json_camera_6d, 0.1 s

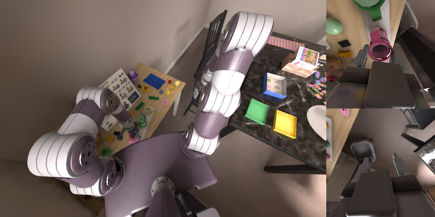R 238 -90 755, 0 46 89, 95 -29 15, 68. L -205 178 820, 0 57 82, 79 50 -36, 67. Base. Camera 934, 0 -46 -89
{"right": {"position": [0.238, -0.090, 0.755], "rotation": [-0.323, -0.841, 0.435, 0.946, -0.286, 0.151], "gripper": 0.068}, "left": {"position": [-0.205, 0.178, 0.820], "rotation": [0.616, -0.647, 0.449, 0.788, 0.503, -0.356], "gripper": 0.067}, "base": [0.000, 0.000, 0.000]}

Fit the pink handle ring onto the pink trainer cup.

{"right": {"position": [0.238, -0.090, 0.755], "rotation": [-0.323, -0.841, 0.435, 0.946, -0.286, 0.149], "gripper": 0.068}, "left": {"position": [-0.204, 0.179, 0.821], "rotation": [0.616, -0.661, 0.429, 0.788, 0.514, -0.339], "gripper": 0.057}, "base": [0.000, 0.000, 0.000]}
